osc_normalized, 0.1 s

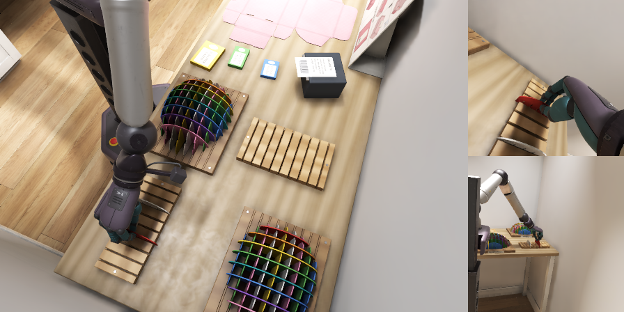R 515 -458 61, 4 -17 -98, 22 -96 18, 0, tips 15 41 124, 23 53 125, 6 53 125, -10 40 62, -21 40 56. Base. Camera 778 -460 754, -23 38 -90, 82 57 3

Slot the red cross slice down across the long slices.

[0.000, 0.008, 0.098, 0.000, 0.000, 0.000, 1.00, 0.000, 0.000, 0.000, 0.000, 0.000, 0.000, 0.000, 0.000, 0.000, 0.000, 0.000, -0.007, -0.004, -0.001, -0.007, 0.000, 0.000, 0.000]
